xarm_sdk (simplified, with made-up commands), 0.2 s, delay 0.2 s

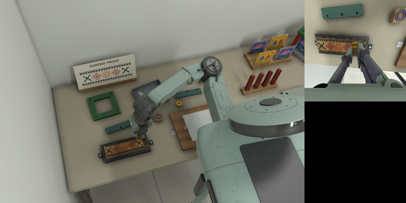R 436 336 106, 6 9 -99, 12 -99 -8, 11. Base. Camera -251 450 1446, 53 -13 -84, -21 -98 2
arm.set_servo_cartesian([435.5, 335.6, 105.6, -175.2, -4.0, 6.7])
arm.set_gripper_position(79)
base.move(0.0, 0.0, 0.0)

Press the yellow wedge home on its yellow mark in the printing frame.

arm.set_servo_cartesian([426.0, 309.9, 88.4, -179.8, -0.1, 4.1])
arm.set_gripper_position(2)
base.move(0.0, 0.1, 0.0)
